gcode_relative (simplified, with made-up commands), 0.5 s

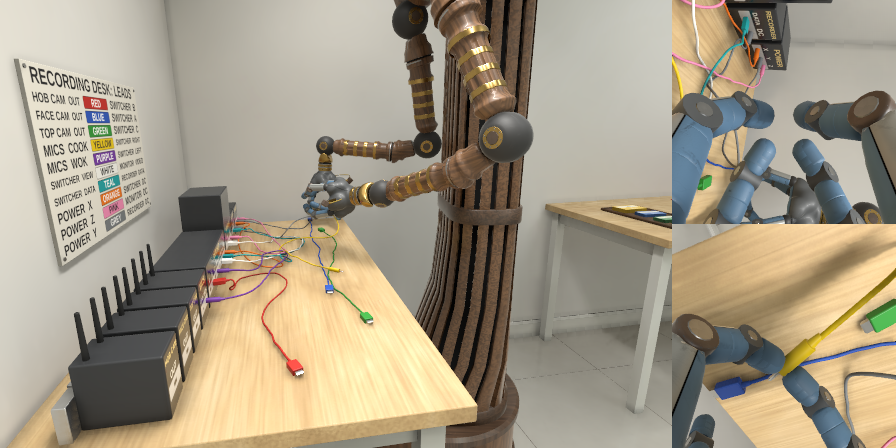R 429 -346 56, 7 5 -100, 79 60 9, 6, tips 0 -13 162, 118 0 176, 0 13 162, -116 0 177. L 438 -2 176, 85 -50 -15, 46 56 69, 29, tips 0 25 178, 25 0 178, 0 -24 178, -25 0 178. Base. Camera 255 1334 436, 7 -97 -25, -100 -6 -3

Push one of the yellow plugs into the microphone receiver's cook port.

T1 G91 G1 X15.4 Y63.1 Z38.1 A12.0 B-12.6 C8.5 S0.0
T1 M100 (thumb) 0.0 2.0 -1.1
T1 M100 (index) -3.7 0.0 1.0
T2 G91 G1 X0.0 Y0.0 Z0.0 A0.0 B0.0 C0.0 S29.8
T2 M100 (thumb) 0.0 0.2 0.7
T2 M100 (index) 0.9 0.0 1.1
T2 M100 (middle) 0.0 -1.2 1.1
T2 M100 (ring) -0.3 0.0 1.2
